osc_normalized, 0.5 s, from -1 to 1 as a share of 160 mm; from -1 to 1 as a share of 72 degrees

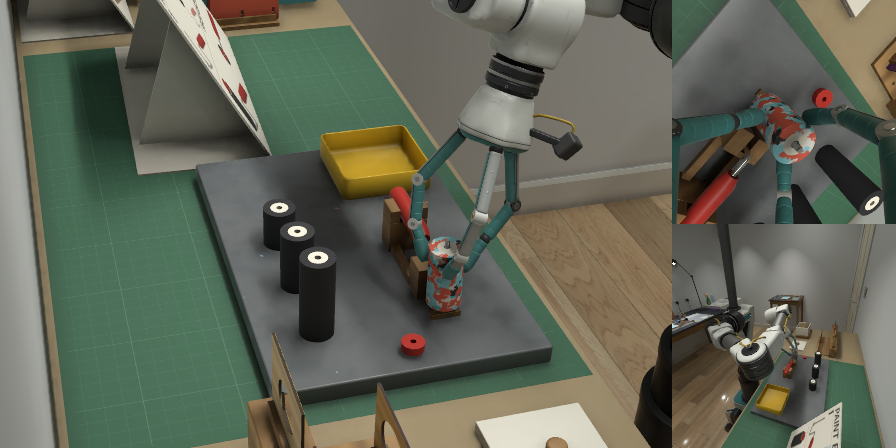R 403 2 95, 34 19 -92, 90 21 38, 40, tips 0 -27 199, 22 13 200, -22 13 200. Camera 825 937 831, -25 -79 -56, -96 28 2

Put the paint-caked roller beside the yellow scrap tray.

[0.000, -0.006, 0.425, -0.010, 0.022, 0.000, 0.75, 0.000, 0.075, -0.013, -0.084, -0.051, -0.025, 0.085, -0.053, -0.025]
